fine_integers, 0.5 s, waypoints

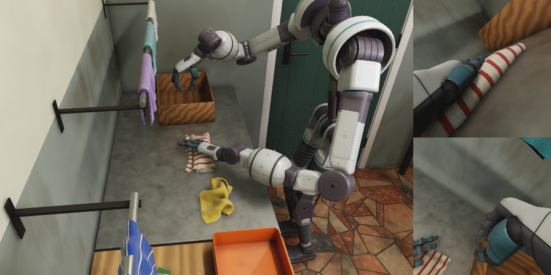R 626 -143 1084, 0 0 -100, 100 0 0, 25, tips 21 35 153, 30 80 155, 6 81 155. L 578 26 764, 34 -27 -90, -72 55 -43, 35, tips 72 -128 92, 38 -177 120, 6 -190 125. Base. Camera 666 1351 1913, -7 -79 -60, -100 10 -1
62589,-14326,108412,22188,22212,39,2483,2126,3517,15324,2971,8027,15476,565,8053,15454,57838,2624,76391,-12839,25913,-5893,3497,7201,-12820,9156,3754,-17747,11953,624,-18966,12543,0,0,0

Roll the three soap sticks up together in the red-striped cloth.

62589,-14345,108412,22185,22208,36,2478,2101,3442,15312,2947,8094,15493,568,8040,15496,54720,2671,76362,-12817,25886,-5862,3607,7418,-12706,9142,3748,-17746,11955,618,-18965,12546,15,-3,-1
